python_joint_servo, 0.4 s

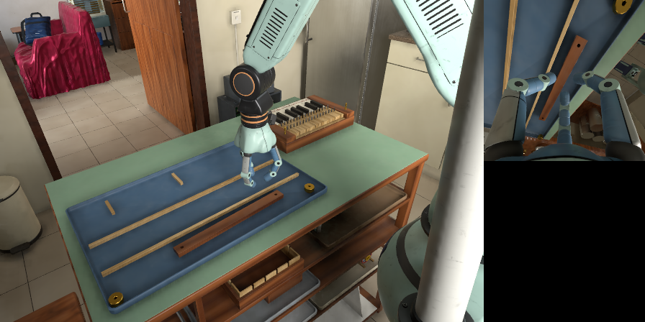R joints -20 25 119 -6 30 -152, 392 142 923, 1 -1 -100, -100 7 -1, 32, tips 0 -24 147, 20 12 146, -20 12 146. Torso joints 305. Base. Camera -159 542 1415, 70 -46 -55, -57 -82 -5
arm.servo_j([-0.347, 0.444, 2.083, -0.097, 0.516, -2.645])
arm.gripper.move(0.032)
arm.move_thumb(0.000, -0.024, 0.147)
arm.move_index(0.020, 0.012, 0.146)
arm.move_middle(-0.020, 0.012, 0.146)
torso.move(0.305)
base.move(0.000, 0.000, 0.000)

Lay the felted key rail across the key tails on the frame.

arm.servo_j([-0.401, 0.514, 2.124, -0.096, 0.407, -2.694])
arm.gripper.move(0.031)
arm.move_index(0.021, 0.012, 0.146)
arm.move_middle(-0.021, 0.012, 0.146)
